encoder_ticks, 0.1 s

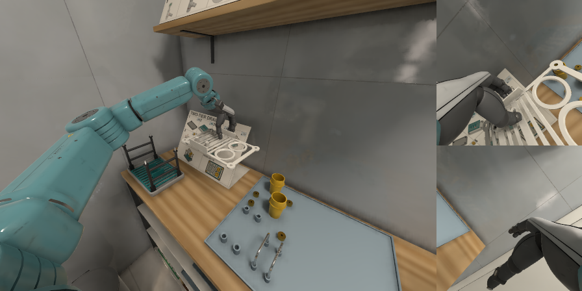R joints 40 75 -8 130 52 -75 39, 522 -376 231, 32 -10 -94, 95 2 32, 96, tips 15 -12 123, 24 105 124, 6 106 125. L joints 113 53 -79 83 81 -75 21, 636 317 268, 0 0 -100, -98 18 0, 36, tips 15 -21 124, 23 -72 125, 6 -72 125. Torso joints 209. Base. Head 34 29. Camera 186 49 508, 73 48 -49, 55 -83 0
2505,2899,1962,3525,2635,1192,2489,96,15,-12,123,24,105,124,6,106,125,3329,2651,1149,2997,2968,1199,2286,36,15,-21,124,23,-72,125,6,-72,125,209,0,0,2048,2431,2381

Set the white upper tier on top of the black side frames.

2501,2901,1964,3529,2633,1193,2492,96,15,-12,123,23,106,124,6,106,125,3329,2651,1149,2997,2970,1198,2285,21,17,-53,113,22,-54,120,5,-55,119,209,-6,51,2066,2431,2381
